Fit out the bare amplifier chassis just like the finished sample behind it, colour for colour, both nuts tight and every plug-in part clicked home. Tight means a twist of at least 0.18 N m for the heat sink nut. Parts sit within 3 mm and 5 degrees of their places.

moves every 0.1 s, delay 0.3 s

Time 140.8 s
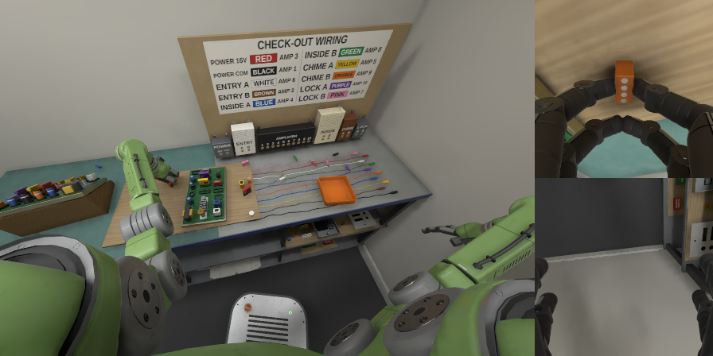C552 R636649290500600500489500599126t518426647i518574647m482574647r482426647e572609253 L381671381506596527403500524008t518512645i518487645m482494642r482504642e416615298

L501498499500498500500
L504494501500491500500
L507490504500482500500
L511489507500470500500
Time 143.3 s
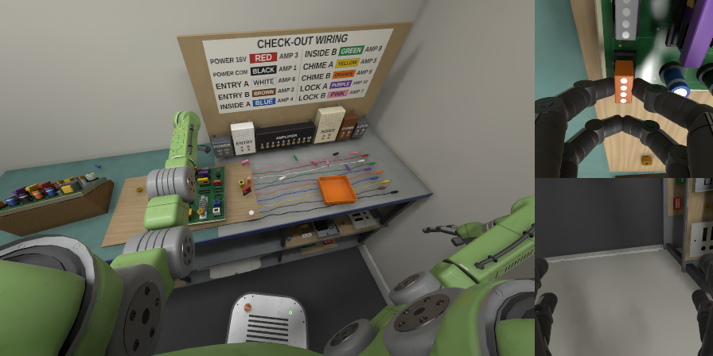C552 R636648290500600500489500599126t518426647i518574647m482574647r482426647e572608253 L403661391472596497514501401008t518512645i518487645m482494643r482504642e433597317

L500508499
L500511499
L500514498
L500517498
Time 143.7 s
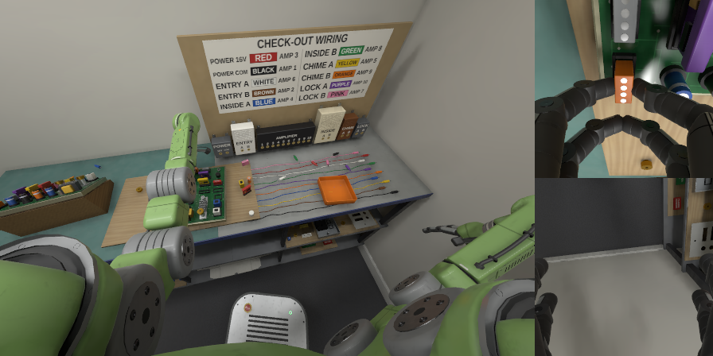C552 R636648290500600500489500599126t518426647i518574647m482574647r482426647e572608253 L402663391473596497514501401008t518512645i518487645m482494643r482504642e433597317

L499518499
L500516498
L500518498
hold
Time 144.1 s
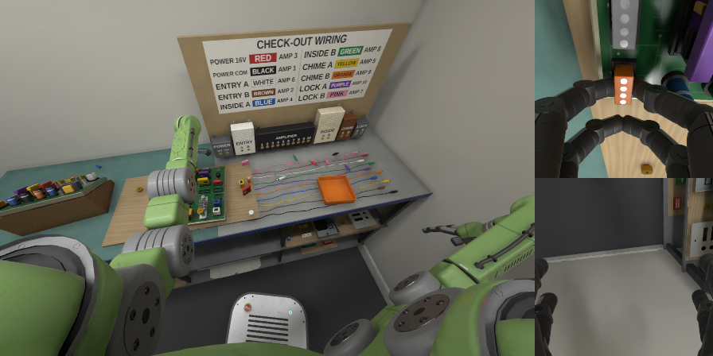C552 R636648290500600500489500599126t518426647i518574647m482574647r482426647e571608255 L402666392473596498514501401008t518512645i518488645m482494643r482504642e433598319

hold
hold
L499502500t500486494i500520491m500515492r500485492e501502499
L500501498t500499500i500501500m500501500r500499500e502507497
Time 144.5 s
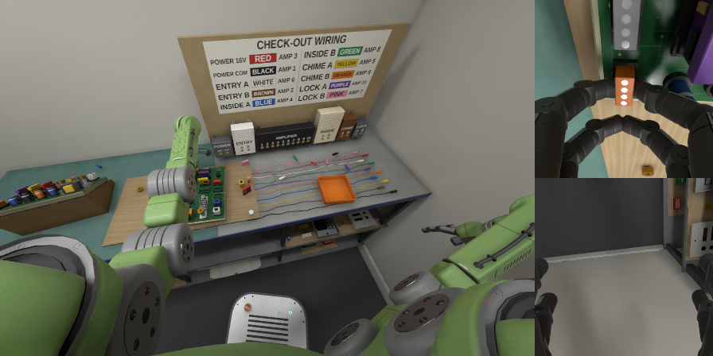C552 R636648291500600500489500599126t518426647i518574647m482574647r482426647e571608255 L402666393473596498514502401008t518512645i518488645m482494643r482504642e432598320

L500501498t500501500i500500499m500499500r500501500e502507497
L500500497t500501500i500499500m500499500r500501500e501503498
L500499497t500501499i500498500m500499499r500501499e501501500
L500497498t500502499i500498500m500498499r500502499e501499500
